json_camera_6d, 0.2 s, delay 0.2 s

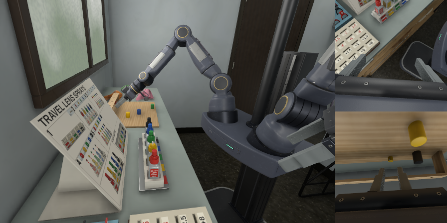R -288 -40 973, -75 66 12, 19 37 -91, 27. L 244 74 328, -50 58 64, 64 -25 72, 110. Base. Camera 410, 6 -93 -37
{"right": {"position": [-0.288, -0.040, 0.973], "rotation": [0.639, 0.656, 0.402, 0.188, 0.374, -0.908], "gripper": 0.027}, "left": {"position": [0.244, 0.074, 0.328], "rotation": [-0.585, -0.771, 0.250, 0.641, -0.252, 0.725], "gripper": 0.110}, "base": [0.000, 0.000, 0.000]}

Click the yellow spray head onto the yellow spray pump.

{"right": {"position": [-0.323, -0.006, 0.981], "rotation": [0.639, 0.656, 0.402, 0.188, 0.374, -0.908], "gripper": 0.027}, "left": {"position": [0.244, 0.074, 0.328], "rotation": [-0.584, -0.772, 0.251, 0.642, -0.250, 0.725], "gripper": 0.110}, "base": [0.000, 0.000, 0.000]}
